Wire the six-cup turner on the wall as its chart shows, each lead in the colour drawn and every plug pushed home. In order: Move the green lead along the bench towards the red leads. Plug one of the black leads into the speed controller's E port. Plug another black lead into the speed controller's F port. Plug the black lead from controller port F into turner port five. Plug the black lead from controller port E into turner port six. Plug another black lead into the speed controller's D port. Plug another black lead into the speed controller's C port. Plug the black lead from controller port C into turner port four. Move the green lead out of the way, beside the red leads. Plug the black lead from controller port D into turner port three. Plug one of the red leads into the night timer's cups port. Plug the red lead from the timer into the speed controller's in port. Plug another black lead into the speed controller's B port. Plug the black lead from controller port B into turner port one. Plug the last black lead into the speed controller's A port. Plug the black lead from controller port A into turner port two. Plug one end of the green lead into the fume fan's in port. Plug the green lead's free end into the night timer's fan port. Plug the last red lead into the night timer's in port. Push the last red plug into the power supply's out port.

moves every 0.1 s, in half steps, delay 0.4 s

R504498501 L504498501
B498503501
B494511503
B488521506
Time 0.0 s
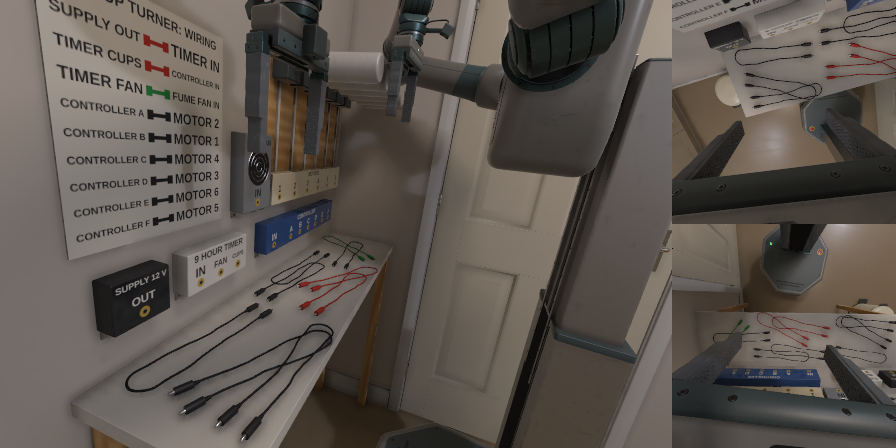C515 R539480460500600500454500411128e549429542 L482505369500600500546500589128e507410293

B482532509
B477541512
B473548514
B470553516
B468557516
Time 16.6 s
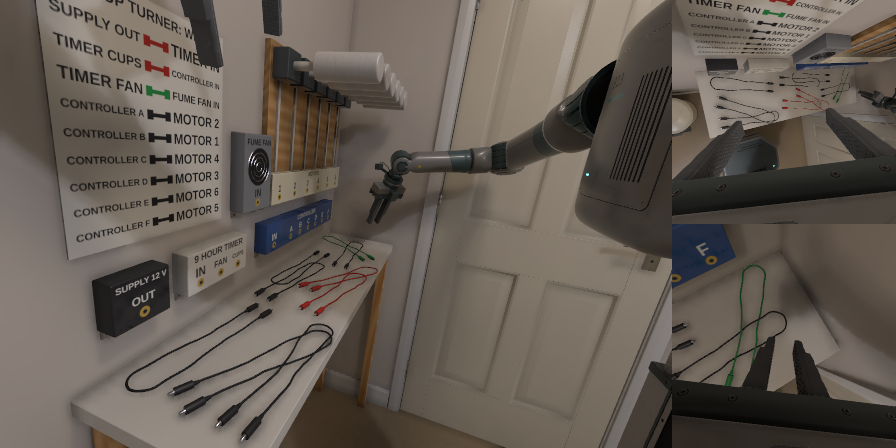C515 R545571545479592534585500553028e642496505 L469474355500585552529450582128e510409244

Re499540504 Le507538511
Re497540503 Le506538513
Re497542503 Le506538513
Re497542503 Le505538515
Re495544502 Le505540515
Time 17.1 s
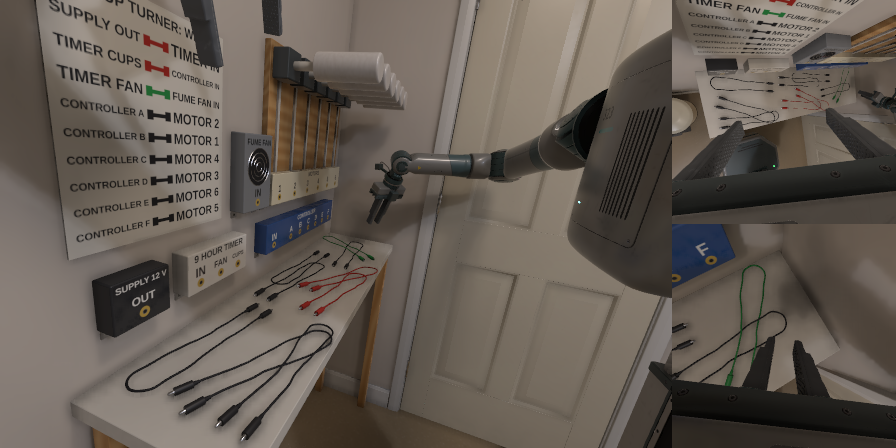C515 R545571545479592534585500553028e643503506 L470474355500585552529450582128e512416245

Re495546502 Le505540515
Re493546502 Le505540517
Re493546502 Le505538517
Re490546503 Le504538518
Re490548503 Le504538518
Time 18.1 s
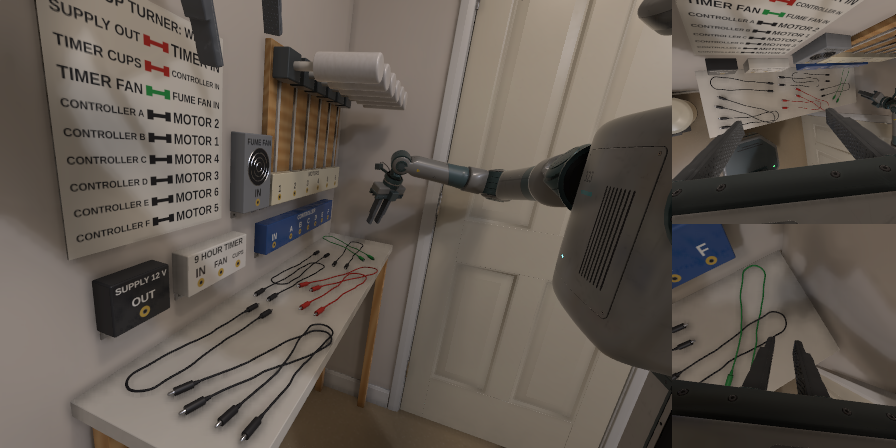C515 R545571545479592534585500553028e642521508 L469474355500585552529450582128e516433250

Re489532500 Le501522515
Re489526500 Le500518513
hold
R501500498e491518501 Le497512509
Re494518500 L501500496
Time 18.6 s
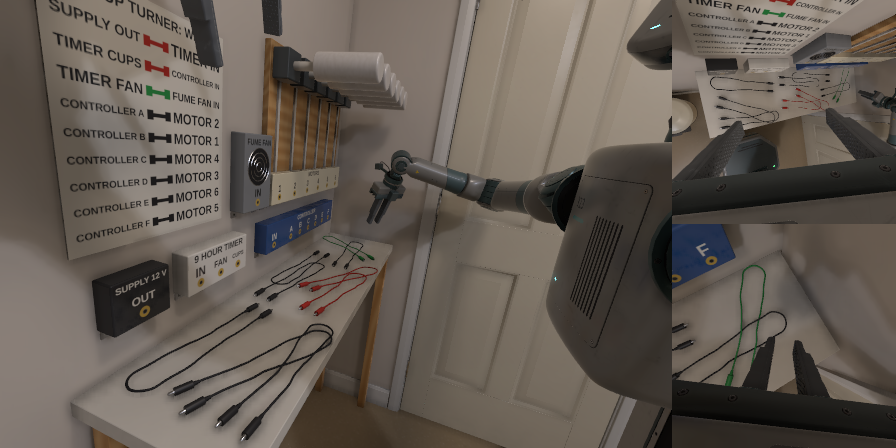C515 R545571545479592534585500553028e641527508 L469474355500585552529450582128e518439253

hold
hold
hold
R478480513507500505484
R450464533514500509500
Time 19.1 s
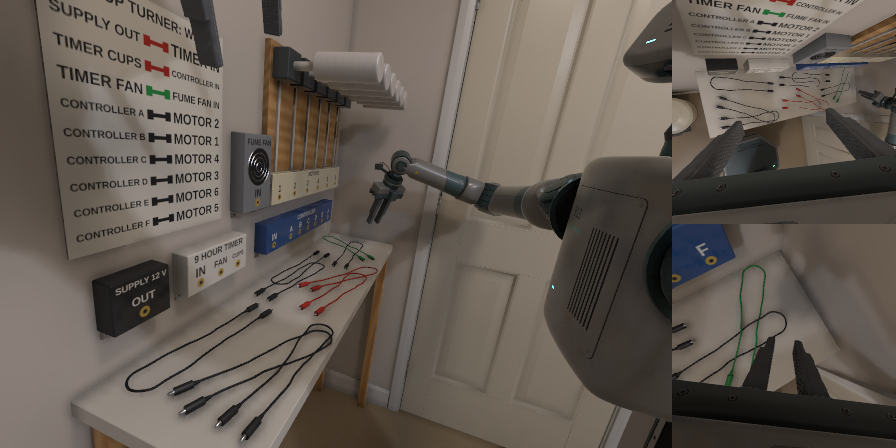C515 R545571545479592534585500553028e640531508 L469474355500585552529450582128e518442254

R412468556524500515500
R392490570529498519500
R393534568535498521500
R410572557535498521500
R430594541531500520500
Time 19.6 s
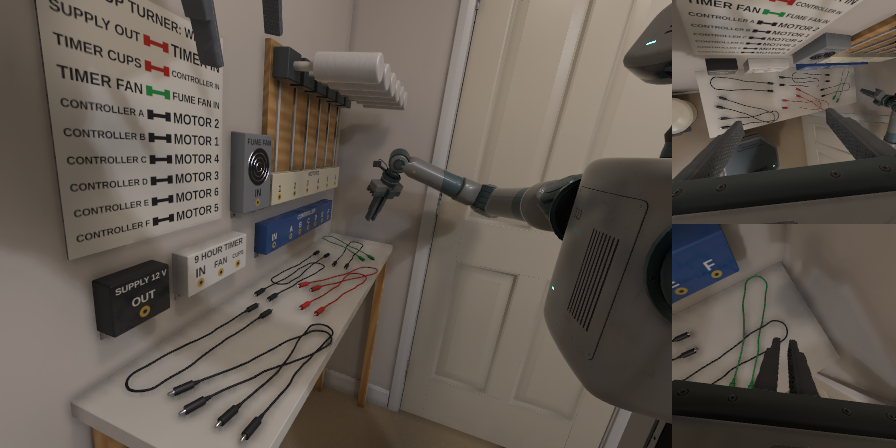C515 R540568548476589538585500553012e637533508 L470474355500585552529450582128e518442254

R447594530524500515500
R457582521516498510500
R466566513511498506500
R478542507
hold
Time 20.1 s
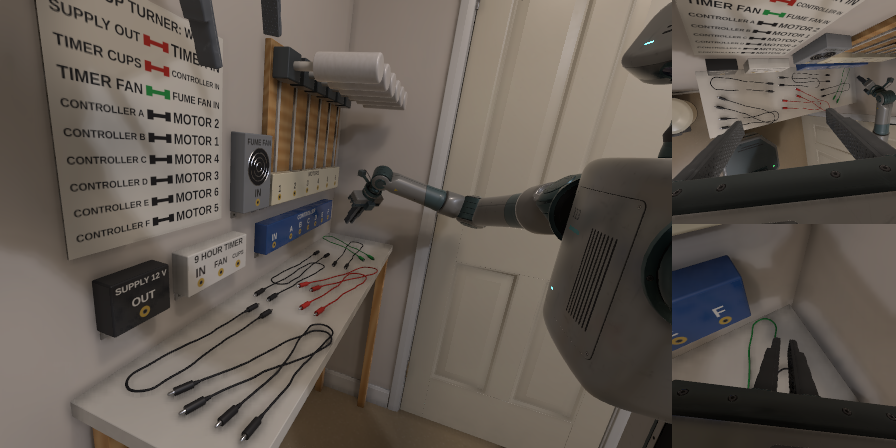C515 R520579561465575555585500553012e626544507 L469474355500585552529450582128e518442254

R498504499
hold
hold
hold
R487504519
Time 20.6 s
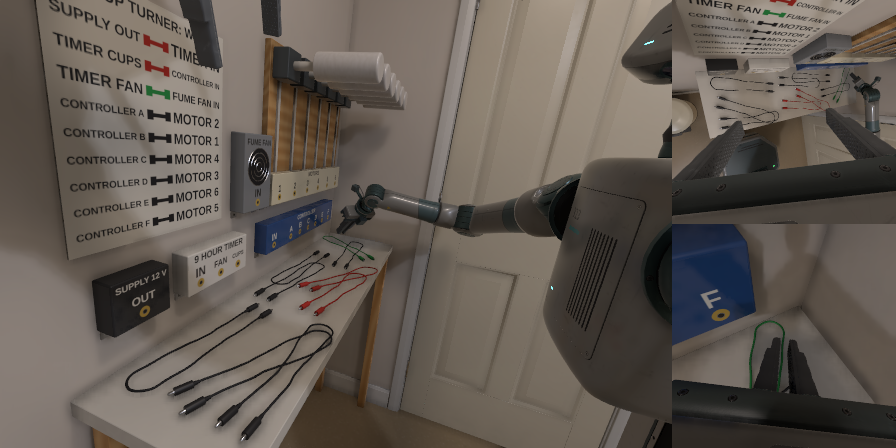C515 R514590564462571559584500554012e623551504 L469474355500585552529450582128e518442254

R476512538
R469524546
R473532539
R482534526
R492530512
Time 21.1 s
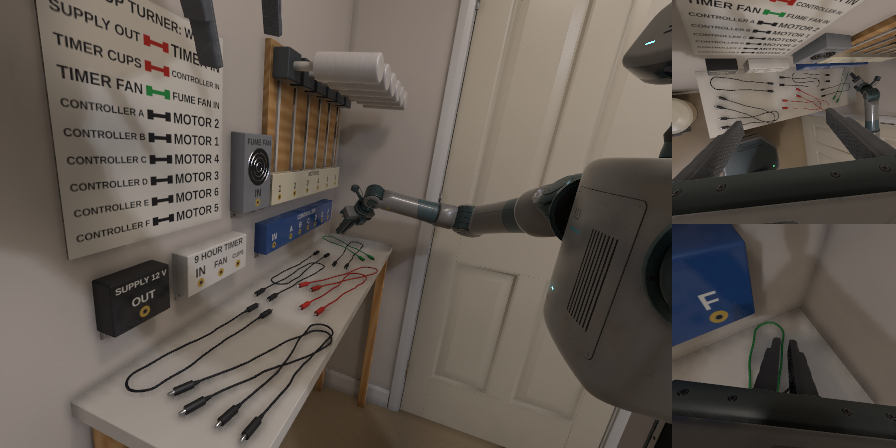C515 R513590565462571559584500554012e622551504 L470474355500585552529450582128e518442254

R499518502
R501508496499500502500
R501500496
hold
hold
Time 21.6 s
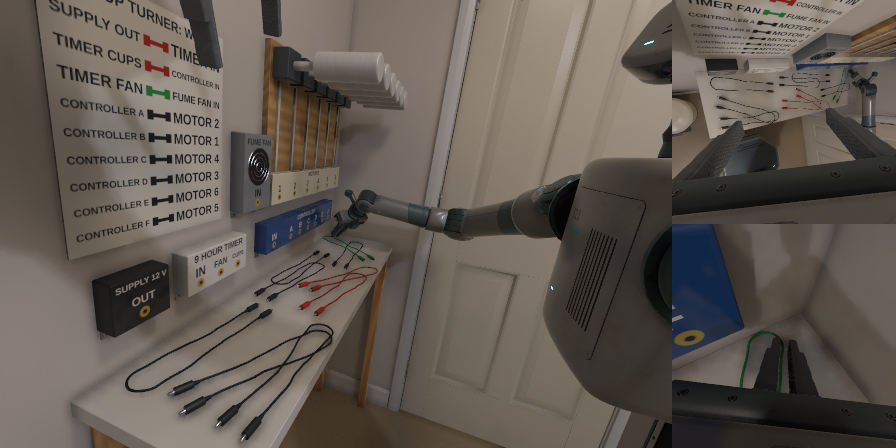C515 R509597572462571559584500554012e614555502 L469474355500585552529450582128e518442254

R501500496500500500487
hold
hold
hold
hold
hold
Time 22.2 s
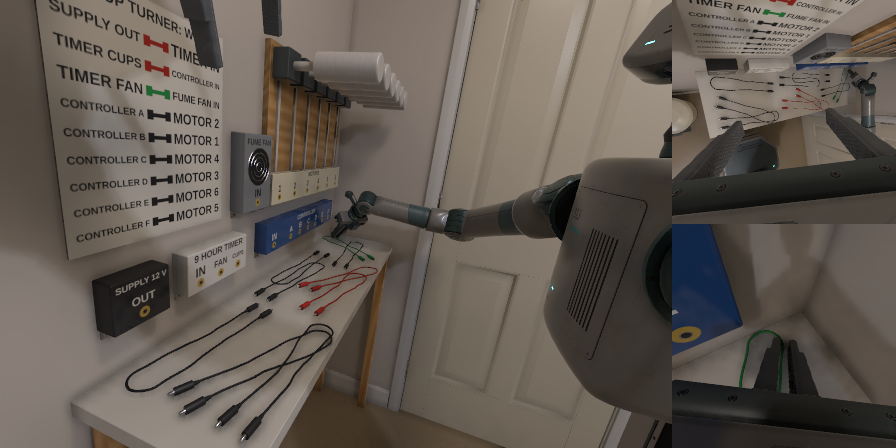C515 R509598572462571559584500554002e615555502 L469474355500585552529450582128e518442254

R504476495
R512452491
R523430489
R532426488
R527444490
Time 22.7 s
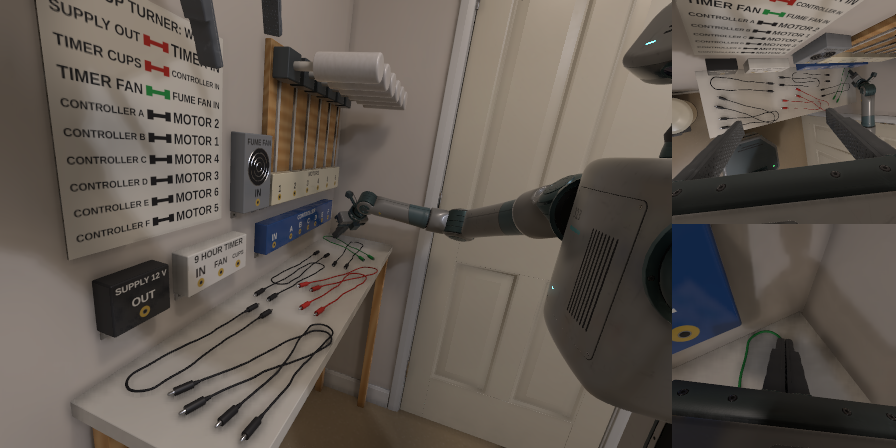C515 R509598572462571560584500554000e615555502 L469474355500585552529450582128e518442254

hold
L501500498
hold
hold
hold
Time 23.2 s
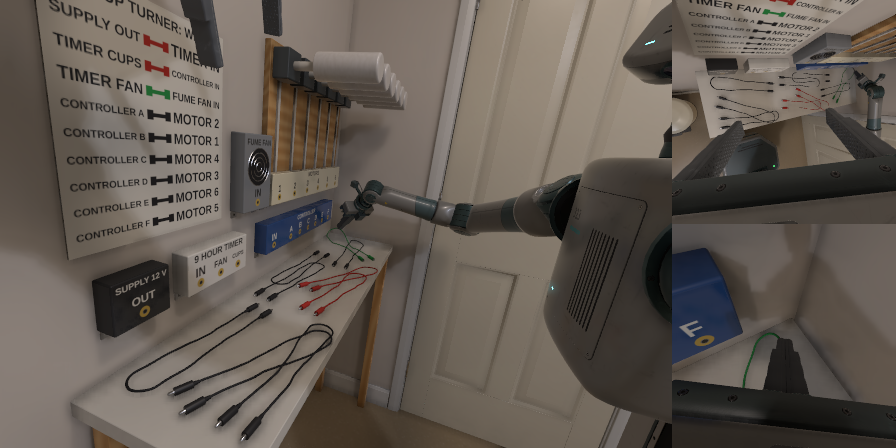C515 R513586571461571559584501554000e620550505 L470474354500585552529450582128e518442254

hold
hold
hold
hold
hold
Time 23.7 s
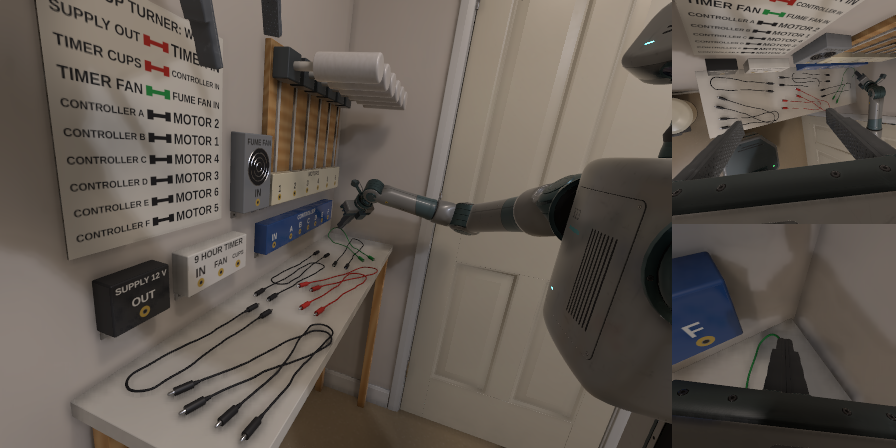C515 R513586571461571559584501554000e620550505 L469474355500585552529450582128e518442254

R509472486504496501500
R516446474507490505500
R526416463512484508500
R531402454513480511500
R535394449515480512500
R533388448515478512500
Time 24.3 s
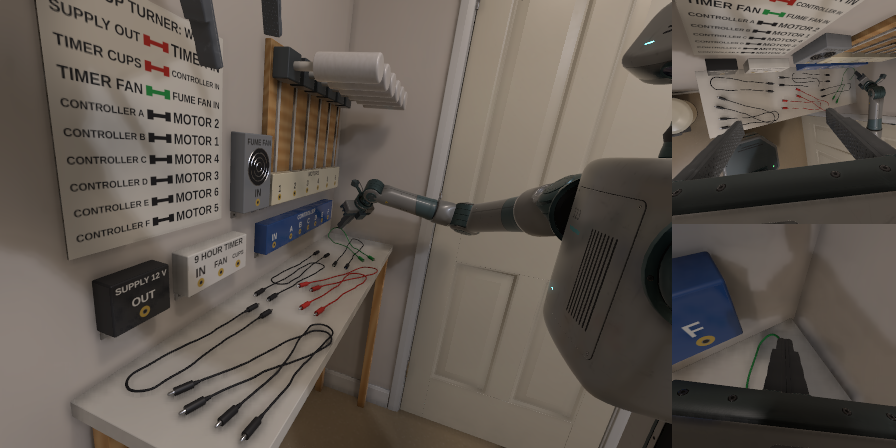C515 R514584570461570559583500555000e623548505 L469474355500585552529450582128e518442254

R533386450513480511500
R531382454511480512500
R529382459511482512500
R528378463511484512500
R525378466509486510500
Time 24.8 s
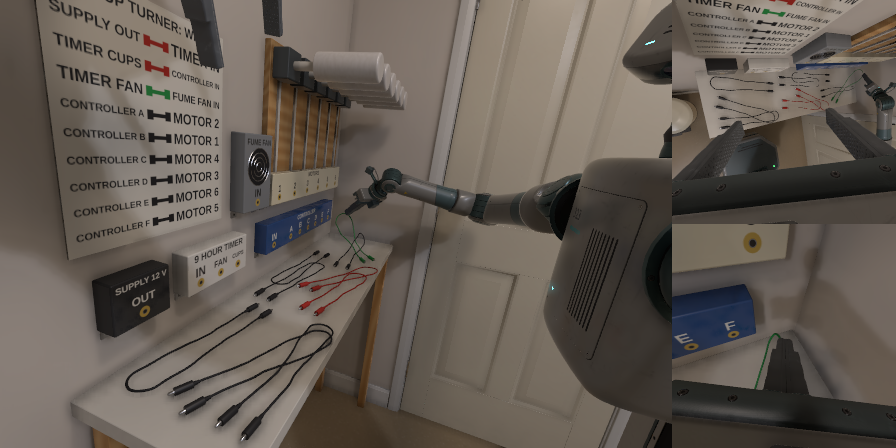C515 R520566562449561560576500565000e637539507 L470474355500585552529450581128e518442254

R522376468509488510500
R521374469509488510500
R523376472509488512500
R523378472509488512500
R522384474507488511500e527468490
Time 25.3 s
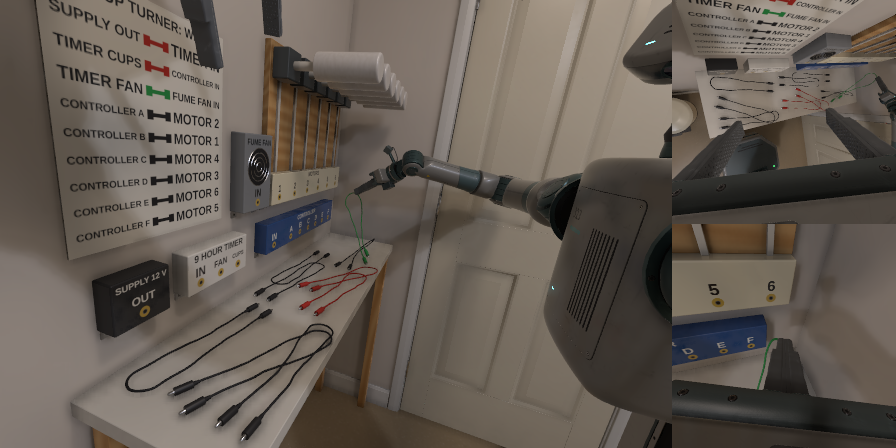C515 R526539553436551557567500574000e653519507 L470474355500585552529450582128e518442254

R519394475507490509500
R518408479506492508500
R515424482506494506500
R512438485504494506500
R508460488
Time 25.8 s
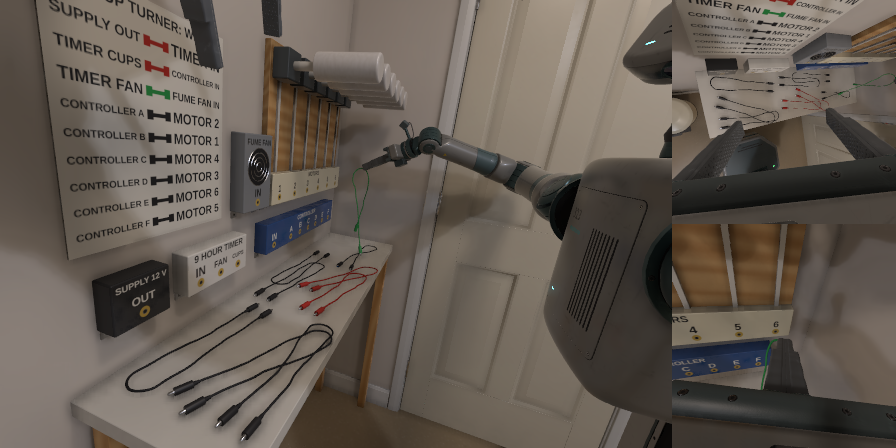C515 R530514548428542555561501580000e661509504 L470474355500585552529450582128e518442254

hold
hold
hold
hold
R501496496
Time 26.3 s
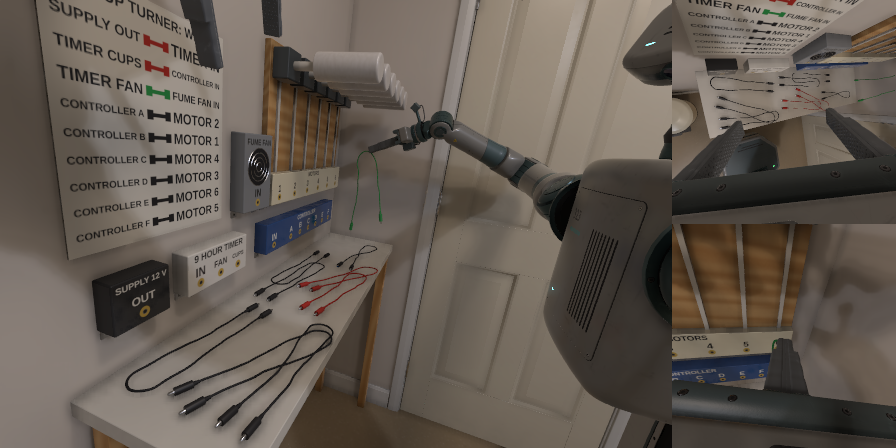C515 R533501545424538553557500582000e662508503 L469474355500585552529450582128e518442254

hold
hold
hold
hold
hold
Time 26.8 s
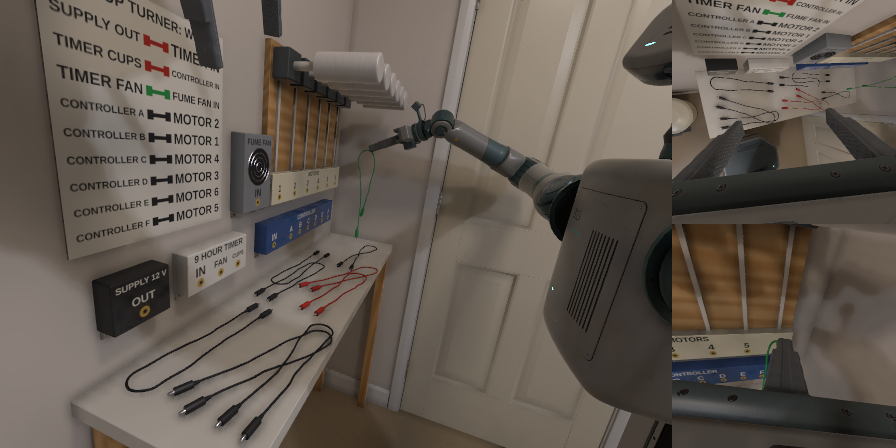C515 R533501545424538553557501582000e663508503 L469474355500585552529450582128e518442254

hold
hold
hold
hold
hold
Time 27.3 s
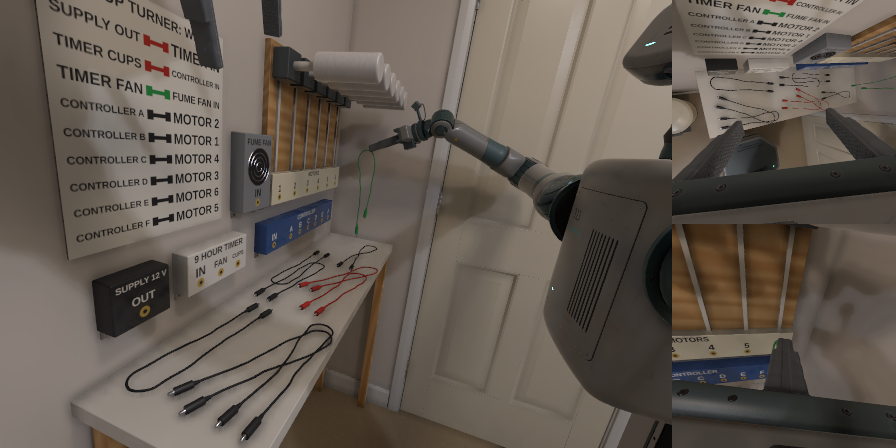C515 R533501545424538553557501582000e662508503 L469474355500585552529450582128e518442254

hold
hold
hold
hold
hold
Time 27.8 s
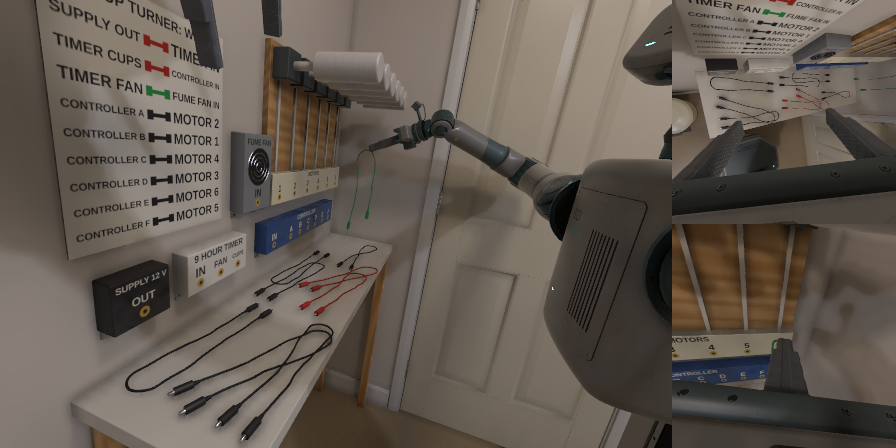C515 R533501545424538553557501582000e662508503 L469474355500585552529450582128e518442254

hold
hold
hold
hold
hold
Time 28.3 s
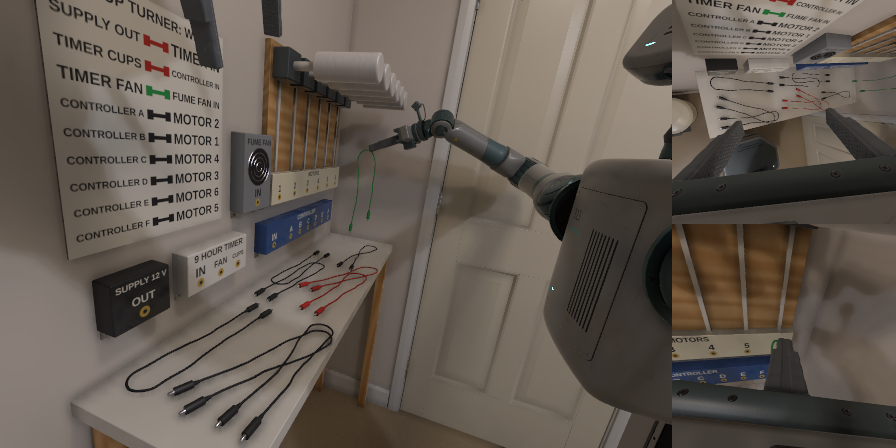C515 R533501545424538553557501582000e662508503 L469474355500585552529450582128e518442254

hold
hold
hold
hold
hold
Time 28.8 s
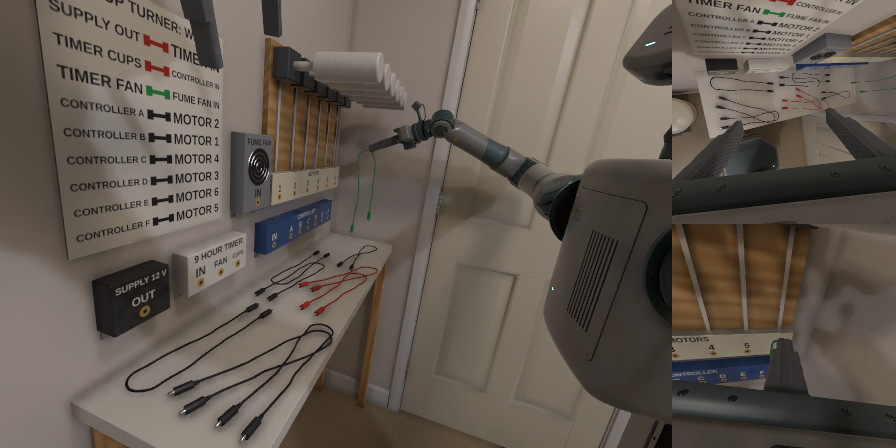C515 R533501545424538553557501582000e662508503 L469474355500585552529450582128e518442254

hold
hold
hold
hold
hold
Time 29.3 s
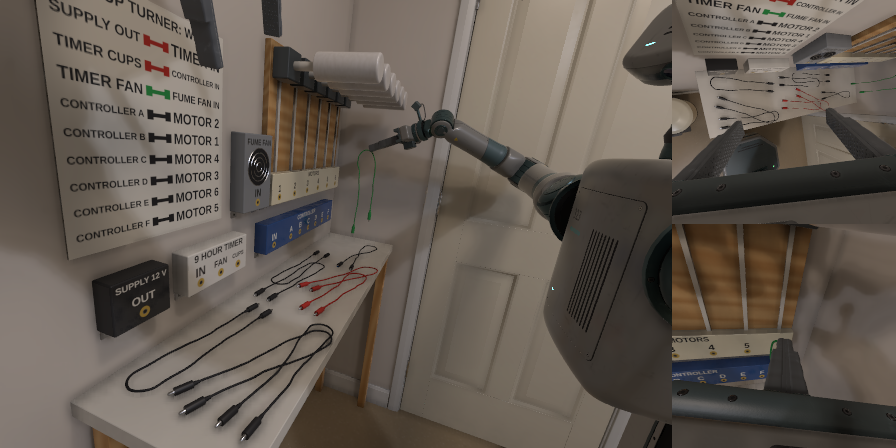C515 R533501545424538553557501582000e662508503 L469474355500585552529450582128e518442254

hold
hold
hold
hold
hold
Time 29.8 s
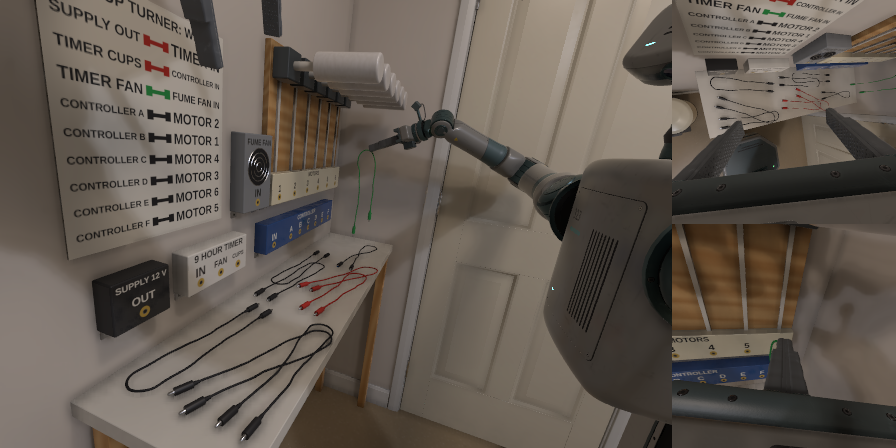C515 R533501545424538553557501582000e662508503 L469474355500585552529450582128e518442254

hold
hold
hold
hold
hold
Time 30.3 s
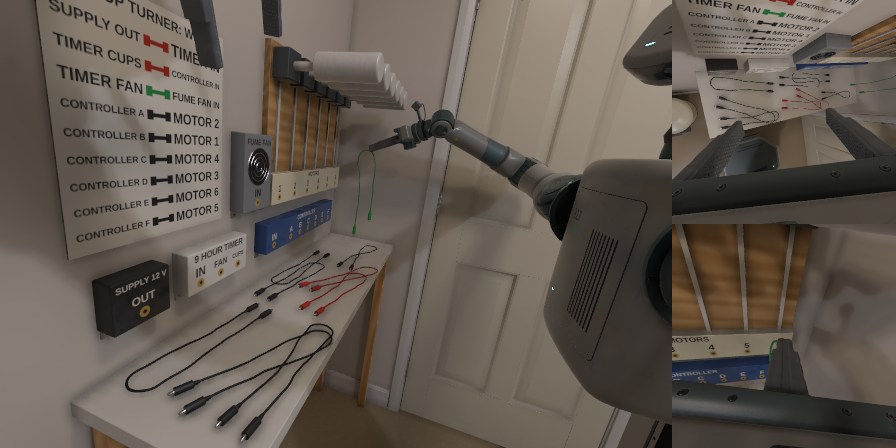C515 R533501545424538553557501582000e662508503 L469474355500585552529450582128e518442254

hold
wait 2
R496494482501498503500
R489492464503498503500
R478490441504496506500
R470488423504494506500
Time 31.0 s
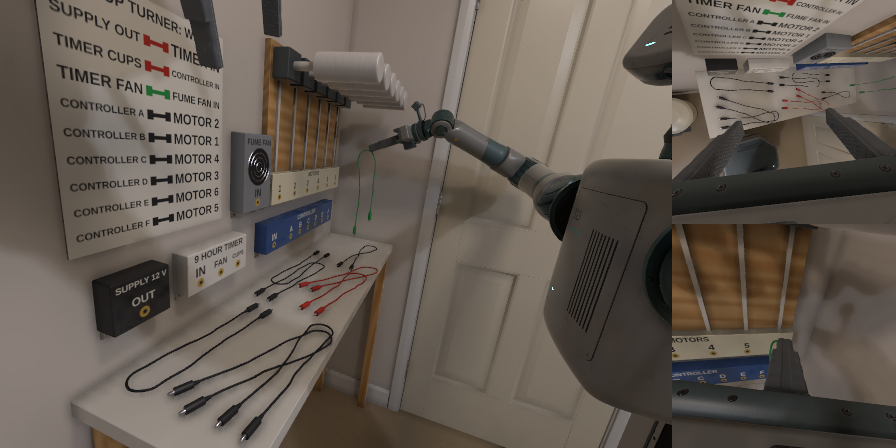C515 R533501545424538553557501582000e662508503 L469474355500585552529450582128e518442254

R463488402504492506500
R456488385504490506500e412576526
R449488369502488505500e387584526
R444490359502486505500
R440492351501482503500
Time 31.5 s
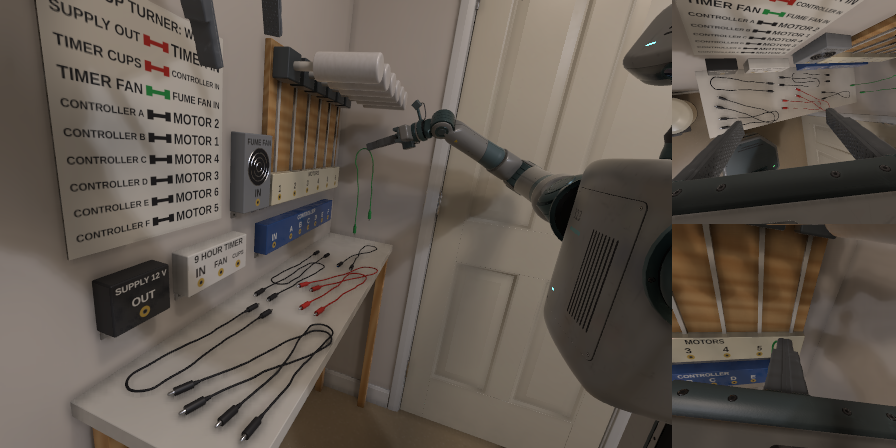C515 R529499535422535551555500584000e660511504 L469474355500585552529450582128e518442254

R441494350501482503500
R442494348500482500500
R442496348500482500500
R442496348500482500500
R441496350500482500500
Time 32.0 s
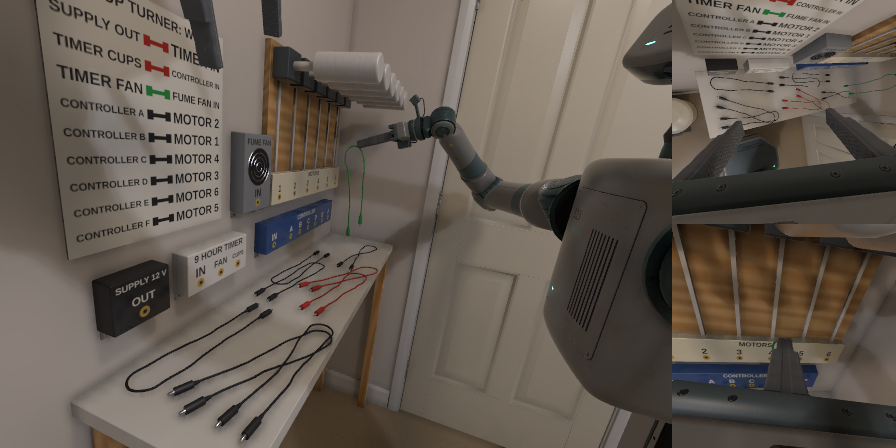C515 R518498508416531544547501588000e638526509 L469474355500585552529450582128e518442254

R443496350500482500500e351498466
R443496350500482500500e352492456
R444496348500482500500e360486452
R442496348500480500500e377468452
R443496350500482500500e392452453
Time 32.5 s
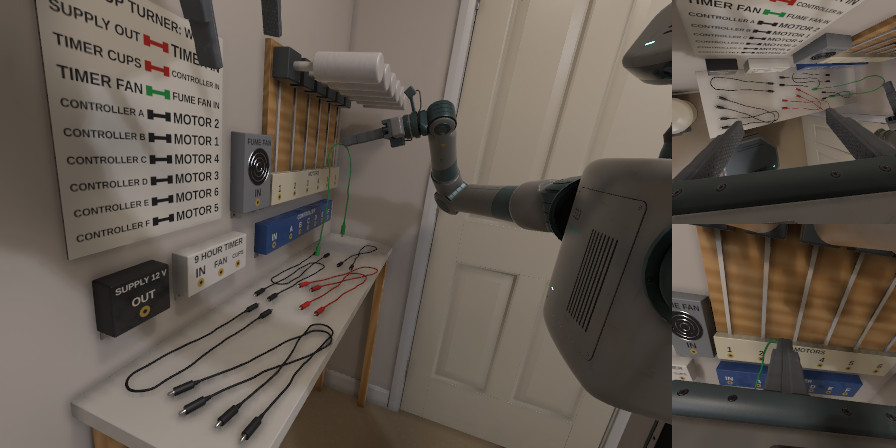C515 R504498473411531532534501594000e599532505 L469474355500585552529450582128e518442254

R442496352500482500500e401442450
R440498351500482500500e401448444
R438502353501482498500e403446438
R437504354499484497500e402454425
R436504358499484496500e409454423
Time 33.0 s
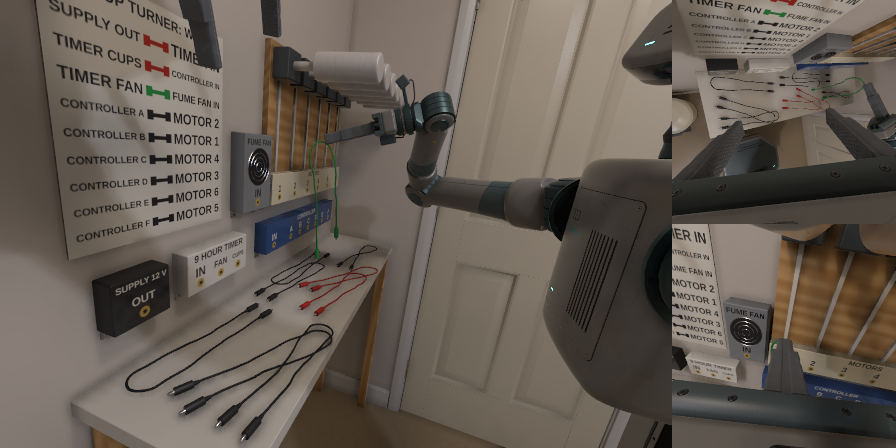C515 R492498445407531522523501597000e577527497 L469474354500585552529450582128e518442254

R436504363499486496500e417454424
R440504370499486496500e424466422
R445504381499488497500e430478422
R449504393499488497500
R455502405499490497500
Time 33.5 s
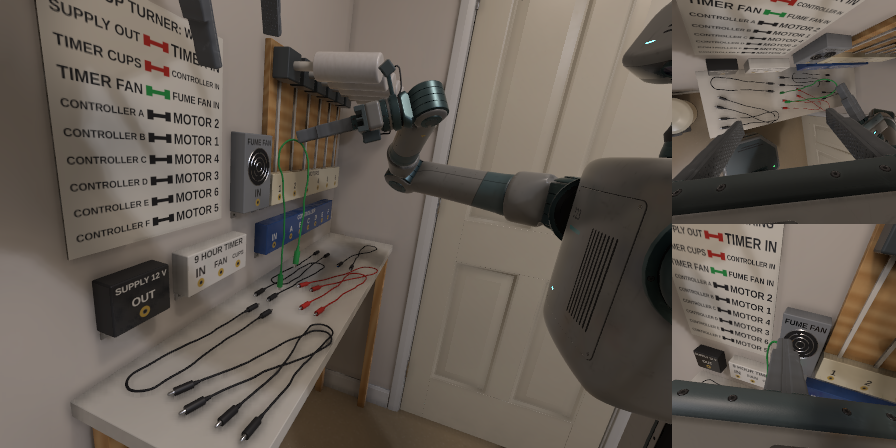C515 R478498415406533511512500599000e556515483 L469474354500585552529450582128e518442254

R460502416499490497500
R467502427499492497500
R473502437499494497500
R480500450500494500500
R484502460500496500500
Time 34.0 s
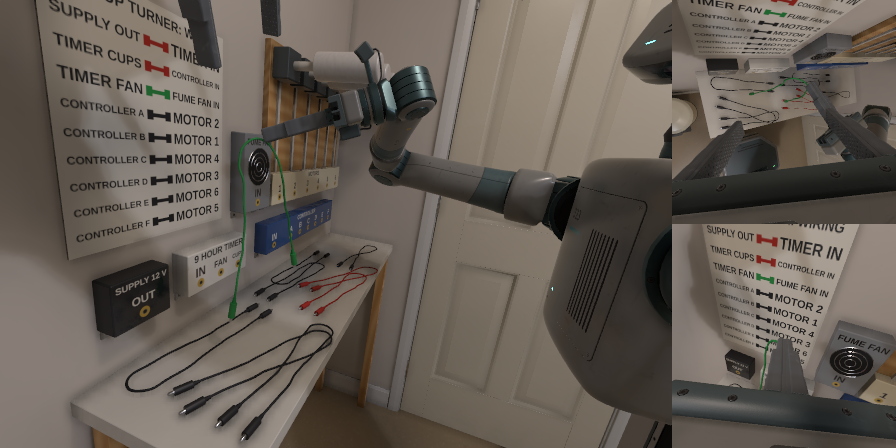C515 R466500391407536504504500600000e541509467 L469474354500585552529450581128e518442254

R495518479
R506540496499498497500
R521568514499502496500
R537586528499504491500e518544534
R554594538500508489500e527518544
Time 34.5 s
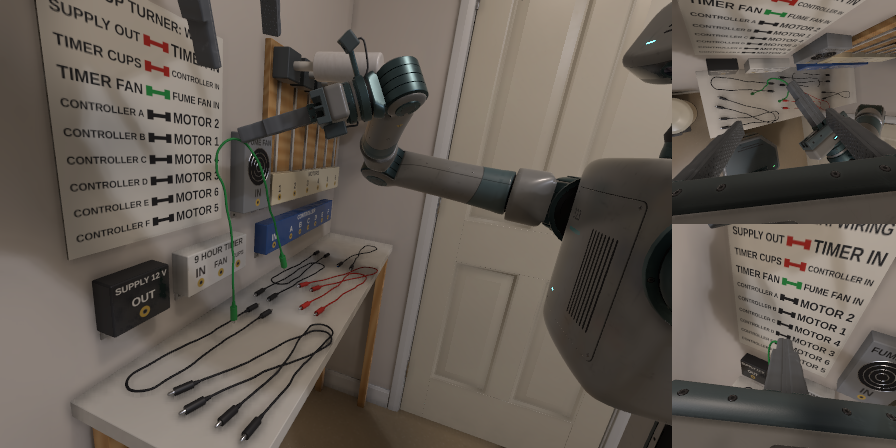C515 R461501379407537500500500600000e534509457 L469474354500585552529450581128e518442254

R566594547500508487500e534510553
R573592551500510487500e538494554
R574594556499512485500e537504551
R570596561499512485500e541504553
R564598565499510485500e548506557
